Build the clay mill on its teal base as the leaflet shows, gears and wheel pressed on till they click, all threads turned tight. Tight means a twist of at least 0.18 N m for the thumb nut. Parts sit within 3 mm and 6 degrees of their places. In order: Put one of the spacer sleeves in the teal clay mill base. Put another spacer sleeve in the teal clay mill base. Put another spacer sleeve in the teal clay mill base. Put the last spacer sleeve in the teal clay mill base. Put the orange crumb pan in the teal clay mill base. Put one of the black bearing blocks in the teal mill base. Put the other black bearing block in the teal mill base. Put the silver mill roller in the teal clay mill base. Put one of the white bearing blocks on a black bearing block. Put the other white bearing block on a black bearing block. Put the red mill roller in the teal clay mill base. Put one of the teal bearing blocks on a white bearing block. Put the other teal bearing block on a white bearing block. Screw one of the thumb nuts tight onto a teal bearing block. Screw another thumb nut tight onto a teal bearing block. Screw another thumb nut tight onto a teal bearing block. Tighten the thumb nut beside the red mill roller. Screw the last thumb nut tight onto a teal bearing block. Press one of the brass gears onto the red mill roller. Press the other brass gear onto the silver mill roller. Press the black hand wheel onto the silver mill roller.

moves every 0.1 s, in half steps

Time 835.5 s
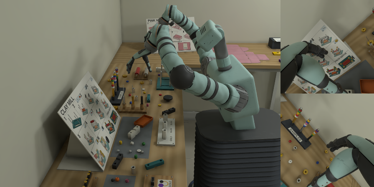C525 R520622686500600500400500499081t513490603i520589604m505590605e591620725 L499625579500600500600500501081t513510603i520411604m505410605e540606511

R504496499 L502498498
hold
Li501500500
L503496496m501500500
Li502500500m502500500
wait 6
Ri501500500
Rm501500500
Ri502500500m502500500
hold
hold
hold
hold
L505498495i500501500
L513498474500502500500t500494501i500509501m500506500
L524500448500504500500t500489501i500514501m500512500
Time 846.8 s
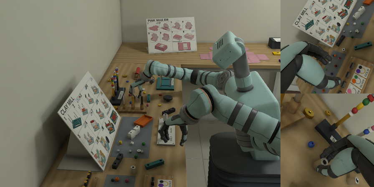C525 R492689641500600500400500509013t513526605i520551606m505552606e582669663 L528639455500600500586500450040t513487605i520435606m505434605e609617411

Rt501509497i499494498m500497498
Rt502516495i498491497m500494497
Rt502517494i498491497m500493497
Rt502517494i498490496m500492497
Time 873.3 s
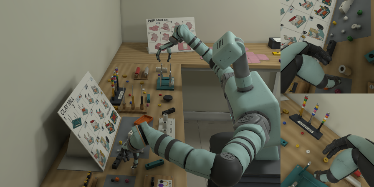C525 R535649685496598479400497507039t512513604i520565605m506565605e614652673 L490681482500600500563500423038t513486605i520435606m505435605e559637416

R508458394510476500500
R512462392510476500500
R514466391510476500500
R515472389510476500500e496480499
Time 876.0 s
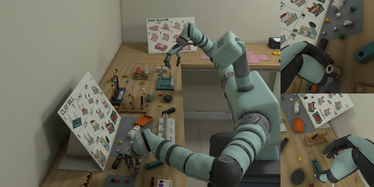C525 R544639634501600500406500466039t512513604i520565605m506565605e614641672 L492689484500600500563500422018t513477604i520446606m505445605e559639416

Lt500497500m500505500
Lt500497500
Lt500498499i500503499m500501499
Lt501491497i499506498m500504498
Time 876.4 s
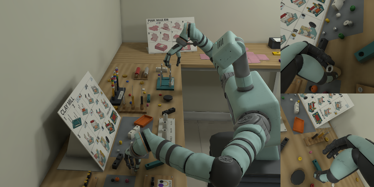C525 R544639634501600500406500466039t512513604i520565605m506565605e614641672 L492689484500600500563500422013t513475604i520450606m505448605e559639416

Lt502484495i499509497m500507497
Lt502483494m500508496
Lt501483494i498509496m499508496
Lm499509496
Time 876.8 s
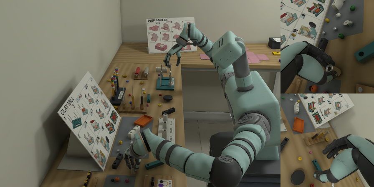C525 R544639634501600500406500466039t512513604i520565605m506565605e614641672 L492689484500600500563500422010t513473604i520451605m505449605e559639416

Li498509497
hold
hold
L500484500
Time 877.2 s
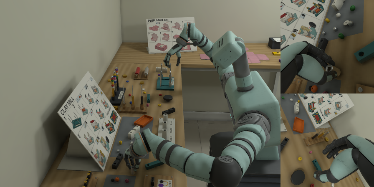C525 R544639634501600500406500466039t512513604i520565605m506565605e614641672 L492689484500600500563500422010t513473604i520452605m505449605e559639416

L504468501500498502500
L516454511500490502500
L530446522500482500500
L532452526502482500500
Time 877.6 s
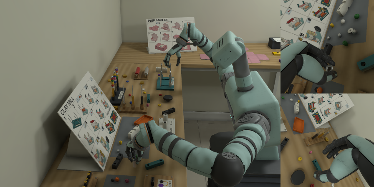C525 R544639634501600500406500466039t512513604i520565605m506565605e614641672 L495680486499600500568500427010t513473604i520452605m505449605e561635415

L524466525502486500500
L514480515
hold
hold
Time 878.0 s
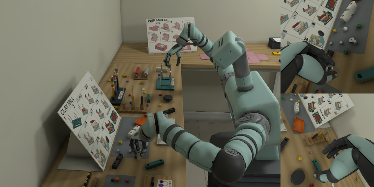C525 R544639634501600500406500466039t512513604i520565605m506565605e614641672 L498676490499600500573501431010t513473604i520452605m505449605e561633416

hold
hold
B500497500
B499491500
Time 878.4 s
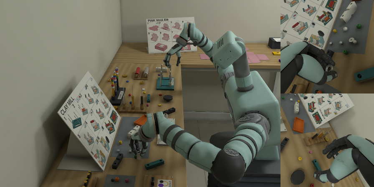C525 R544639634501600500406500466039t512513604i520565605m506565605e614641672 L498676490499600501573501431010t513473604i520452605m505449605e561633416

B498483500
B498477500
B497470500
B497464500
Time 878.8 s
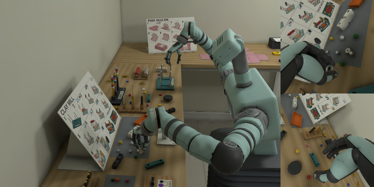C525 R546639645501600500406500466039t512513604i520565605m506565605e616641682 L500676501499600501573501431010t513473604i520452605m505449605e563633426

B496458500
B495453500
B495449500
B495444499
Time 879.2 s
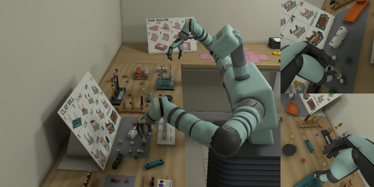C525 R550639666501600500406500466039t512513604i520565605m506565605e619641702 L504676522499600501573501431010t513473604i520452605m505449605e567633446

B495439499
B494436500
B494434500
B493432500
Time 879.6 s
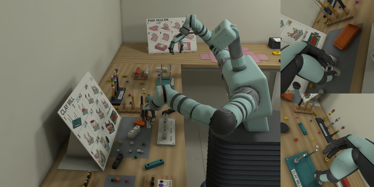C525 R555639695501600500406500467039t512513604i520565605m506565605e625641729 L509676551499600500573501431010t513473604i520452605m505449605e572633473

B493430500
B493429500
B494428499
B494429499
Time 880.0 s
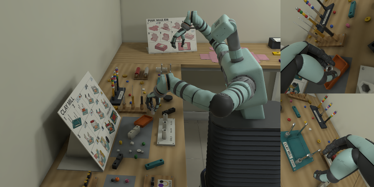C525 R561639726501600500406500467039t512513604i520565605m506565605e631641760 L515676582499600500572501431010t513473604i520452605m505449605e577633504

B493430500
B493431500
B494433500
B494437500
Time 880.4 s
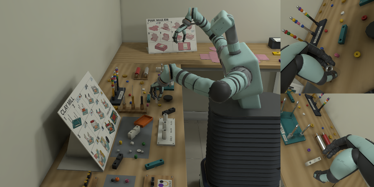C525 R567639756500600499406500467039t512513604i520565605m506565605e636641790 L521676612499600500572501431010t513473604i520452605m505449605e583633534

B494440500
B495444499
B495449500
B496454500
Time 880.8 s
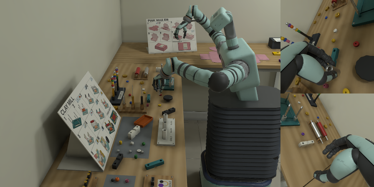C525 R571639780501600499406500467039t512513604i520565605m506565605e641641815 L525676636499600500572501431010t513473604i520452605m505449605e588633559

B496459500
Lt502483494i498510496m500508497 B497465500
B497472500
B498478500
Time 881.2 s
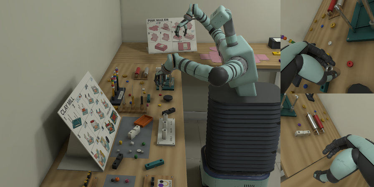C525 R574639794501600499406500467039t512513604i520565605m506565605e644641830 L528676650499600500572501431009t513473604i521452605m505449605e591633574

B499485500
B499491500
hold
hold
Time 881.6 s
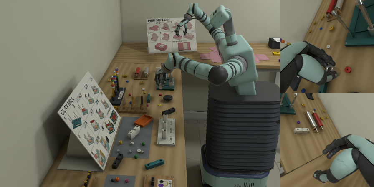C525 R575639797501600500406500467039t512513604i520565605m506565605e645641835 L529676653499600500572501431009t513473604i521452605m505449605e592633579

hold
hold
hold
L512478523500490500500
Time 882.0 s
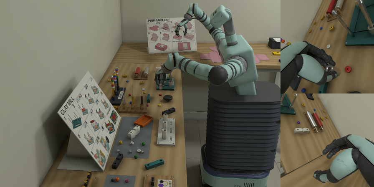C525 R575639797501600500406500467039t512513604i520565605m506565605e645641835 L529675653500600500573501432009t513473604i521452605m505449605e592633579

L522458545498480500500
L524446566498474500500
L522438579500470500500
L510436589502468500500
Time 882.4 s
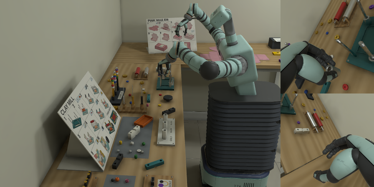C525 R575639797501600500406500467039t512513604i520565605m506565605e645641835 L533664669500600500585500448009t513473604i521452605m505449605e583629586

L498440587502468500500
L489458571500474500500
L483478550500480500500
L487490524
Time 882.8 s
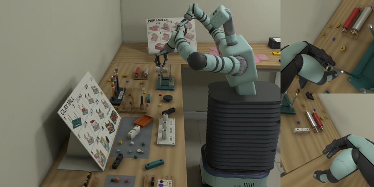C525 R575639797501600500406500467039t512513604i520565605m506565605e645641835 L530656683500600499593499464009t513473604i521452605m505449605e571623602

L497494506
hold
hold
L502498498
hold
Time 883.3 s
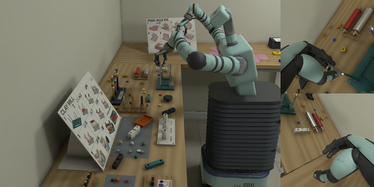C525 R575639797501600500406500467039t512513604i520565605m506565605e645641835 L530656683500600500593500464009t513473604i521452605m505449605e570623603

L502500498502500502500t503483494i497510496m500509496
L504502499505500505500
L504504499505500505500
L502506498
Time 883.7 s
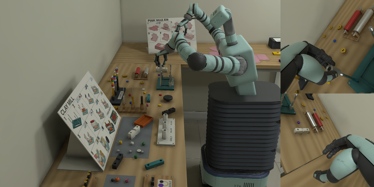C525 R575639797501600500406500467039t512513604i520565605m506565605e645641835 L530657684497600502593503464010t513473604i521452605m506449605e571624602

L502508498
L502510498
L503510496
L503508496
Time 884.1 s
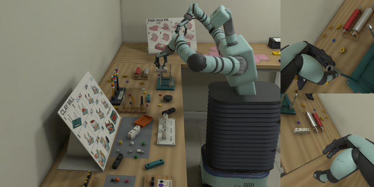C525 R575639797501600500406500467039t512513604i520565605m506565605e645641835 L530660684497600502593503464010t513473604i521452605m506449605e570625601

L500508498
L500508498
L502506498
L502502498
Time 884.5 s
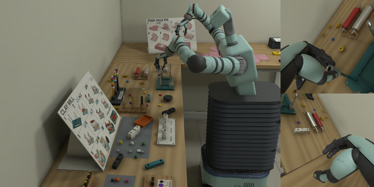C525 R575639797501600500406500467039t512513604i520565605m506565605e645641835 L530662683497600502593503464010t513473604i521452605m506449605e570626601

hold
hold
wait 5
L501520496513500494500
L499546494527500489500
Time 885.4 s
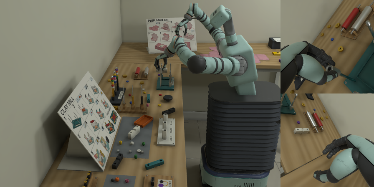C525 R575639797500600499406500467039t512513604i520565605m506565605e645641835 L530664684499600506593503464010t513473604i521452605m506449605e571628600

L500564492529500485500
L500570492529500485500
L499568494529500487500
L499560494529500489500
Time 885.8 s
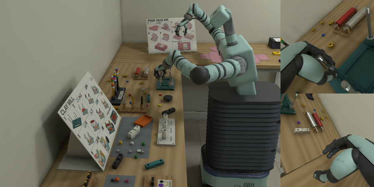C525 R575639797501600500406500467039t512513604i520565605m506565605e645641835 L530679683510596528594501465010t514473604i521452605m506450605e574640592

L501544496518500491500
L502526498
L502512498
hold
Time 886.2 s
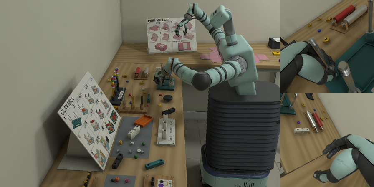C525 R575639797501600500406500467039t512513604i520565605m506565605e645641835 L530686683513593535594500465010t514473604i521452605m506450605e575645590

hold
hold
Lt501491497i499505498m499504498
L502496498t499500500i500501500m500501500
L502494498t500501500i500499500m500499500
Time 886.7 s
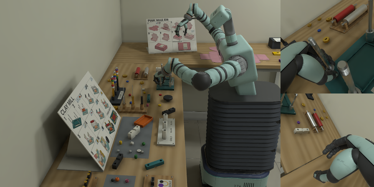C525 R575639797501600500406500467039t512513604i520565605m506565605e645641835 L530686683513593535594500465011t514474604i521451605m506449604e575645590

Lt500501500i500498500m500498500
L502494498t500501500i500498500m500498500
L502492498t500502500i500497500m500497500
L502482498t500509500i499489499m500491500
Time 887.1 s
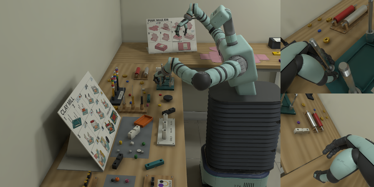C525 R575639797501600500406500467039t512513604i520565605m506565605e645641835 L530685683513593535594500465016t514476604i521449606m506447605e576644590

L500468498t499513500i499485499m500487500
L500440492t499517500i499482500m500483500
L497416481500502502500t499518500i500482500m500482500
L491410460495504503500t500519500i500482500m499482500
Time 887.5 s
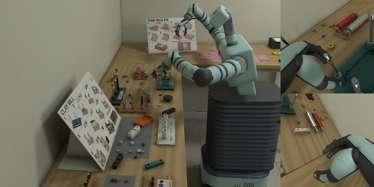C525 R575639797501600500406500467039t512513604i520565605m506565605e645641835 L529674681513593535593500464052t513493605i520429605m506428605e577638589

L485416438493506505500t500512500
L482430421491506504500
L478442412491506504500m500498500
L477452406491506504500
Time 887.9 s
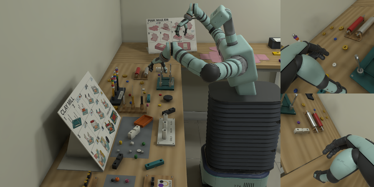C525 R575639797501600500406500467039t512513604i520565605m506565605e645641835 L525658665511595528592501460076t513505605i520417605m505417605e585631584

L476460402491506504500
L474466399491506504500
L474472399491506504500
L476476400491506504500
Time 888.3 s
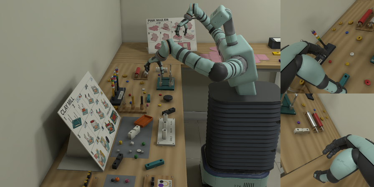C525 R575639797501600500406500467039t512513604i520565605m506565605e645641835 L519651643509597522590502456076t513505605i520417605m505416605e592629579

L476480398489504504500e513492494
L474484398489504506500e507494497
L474488398491506506500e502500498
L474496398491506504500
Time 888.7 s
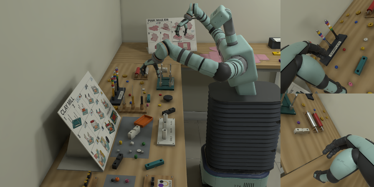C525 R575639797500600500406500467039t512513604i520565605m506565605e645641835 L513648620506599515588502452076t513505605i520417605m505416605e595628578

L472500397489506504500
L474508398489506504500
L474518399489506506500
L475530406491504506500
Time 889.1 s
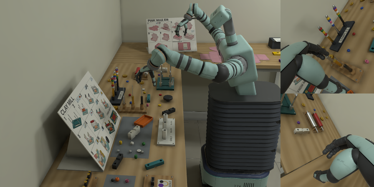C525 R575639797501600500406500467039t512513604i520565605m506565605e645641835 L506650597504600508585501447076t513505605i520417605m505416605e592631579

L478546412489504504500
L481566425489506504500
L485582440491506504500
L489594459493502503500
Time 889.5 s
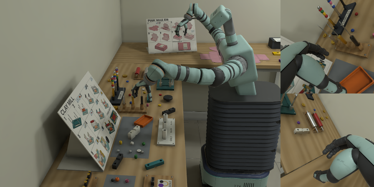C525 R575639797501600500406500467039t512513604i520565605m506565605e645641835 L502664580501600502583501444076t513505605i520417605m505416605e588637580

L495596475496500501500
L500584488e498528498
L503562496
L502530500
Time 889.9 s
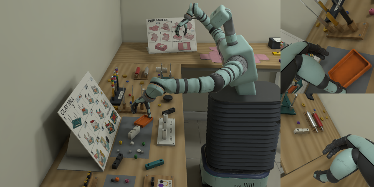C525 R575639796501600500406500467039t512513604i520565605m506565605e645641835 L501683576500600501583500444076t513505605i520417605m505416605e589643579

L502508502
hold
hold
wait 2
L504496503
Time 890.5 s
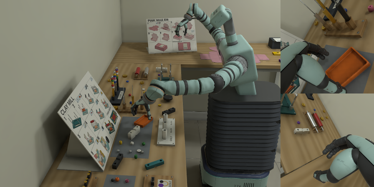C525 R575639797501600500406500467039t512513604i520565605m506565605e645641835 L501684577500600500583500444076t513505605i520417605m505416605e589644579

hold
hold
hold
L510516512500500502500t500495500i500505500m500505500
L516534523498500502500
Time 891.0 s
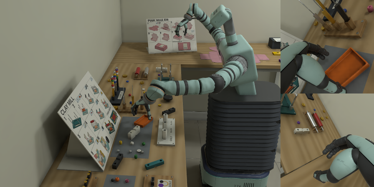C525 R575639797501600500406500467039t512513604i520565605m506565605e645641835 L501686578500600500583500444074t513504605i520418605m505417605e590644578

L513532517t500496500
L507524505t500496500i500503500m500503500
L504512501t500499500i500501500m500501500
hold
